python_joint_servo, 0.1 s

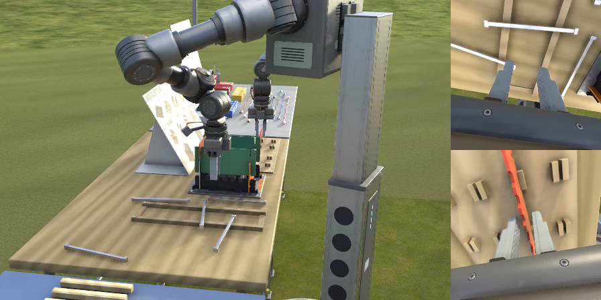R joints 70 50 -123 79 -41 -5 11, 446 -459 49, -1 0 -100, -94 -35 1, 19. L joints 69 45 -127 139 -62 -48 17, 226 300 146, 0 0 -100, 35 -94 0, 33. Torso joints 920. Base. Camera -553 1608 708, 47 -83 -31, -87 -50 1
right.servo_j([1.220, 0.864, -2.141, 1.387, -0.716, -0.083, 0.194])
right.gripper.move(0.019)
left.servo_j([1.209, 0.794, -2.214, 2.429, -1.090, -0.832, 0.295])
left.gripper.move(0.033)
torso.move(0.920)
base.move(0.000, 0.000, 0.000)

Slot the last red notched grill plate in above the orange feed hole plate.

right.servo_j([1.220, 0.863, -2.141, 1.392, -0.716, -0.096, 0.199])
right.gripper.move(0.000)
